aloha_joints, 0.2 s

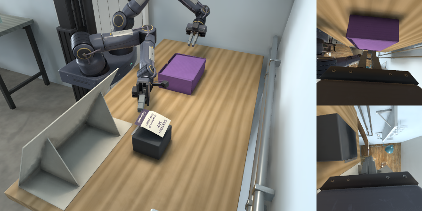R joints -39 100 -96 106 -48 7 48, 523 -472 907, 34 -94 -7, 2 -7 100, 0. L joints 0 39 -20 82 -131 -80 -125, 527 150 911, 0 -85 -53, 100 0 0, 13. Torso joints 408. Base. Camera 853 -1066 1459, -31 72 -62, 92 40 0
[-0.001, 0.673, -0.343, 1.438, -2.287, -1.393, -2.175, 0.12, -0.685, 1.745, -1.681, 1.847, -0.835, 0.126, 0.843, 0.00, 0.408, 0.000, 0.000, 0.000]

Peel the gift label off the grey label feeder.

[-0.001, 0.673, -0.343, 1.438, -2.287, -1.393, -2.175, 0.12, -0.696, 1.590, -1.547, 1.760, -0.828, 0.375, 0.745, 0.00, 0.408, 0.000, 0.000, 0.000]
